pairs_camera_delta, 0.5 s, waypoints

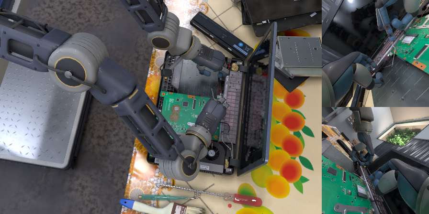R 149 -7 938, 39 -26 88, 41 -81 -42, 0, tips 17 37 67, 14 40 104, 5 36 62, -8 34 56. L 153 -89 991, 28 38 88, -92 -15 35, 10, tips 14 -23 90, 15 -54 91, 6 -37 62, -9 -34 55. Camera 936, -2 -34 -94

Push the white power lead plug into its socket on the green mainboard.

R: thumb thumb_x=+0 thumb_y=+0 thumb_z=+0 index index_x=+0 index_y=+0 index_z=+1 middle middle_x=+0 middle_y=+0 middle_z=+0 ring ring_x=+0 ring_y=+0 ring_z=+0 | L: position x=+8 y=-1 z=+11 rotation rx=-1.3 ry=+3.9 rz=-2.5 grip=-5 thumb thumb_x=+0 thumb_y=-4 thumb_z=-1 index index_x=+0 index_y=+3 index_z=+0 middle middle_x=+0 middle_y=+0 middle_z=-1 ring ring_x=+0 ring_y=+0 ring_z=+0
